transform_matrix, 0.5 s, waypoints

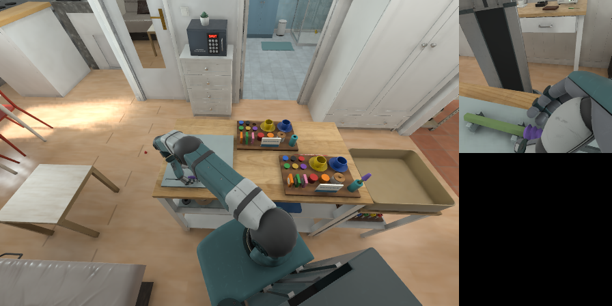R 498 130 847, -22 -68 -70, -89 44 -14, 31, tips 15 23 124, 21 70 125, 4 70 125. Base. Head -24 53. Camera 8 143 1644, 55 -24 -80, -40 -91 0
matrix: -0.401 -0.888 -0.223 0.498 -0.594 0.438 -0.675 0.130 0.698 -0.138 -0.703 0.847; gripper: 0.031; thumb: 0.015 0.023 0.124; index: 0.021 0.070 0.125; middle: 0.004 0.070 0.125
base: 0.000 0.000 0.000
head: -0.416 0.920

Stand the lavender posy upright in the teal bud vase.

matrix: -0.402 -0.888 -0.224 0.498 -0.595 0.440 -0.673 0.130 0.696 -0.137 -0.705 0.837; gripper: 0.027; thumb: 0.015 0.027 0.124; index: 0.021 0.067 0.125; middle: 0.004 0.066 0.125
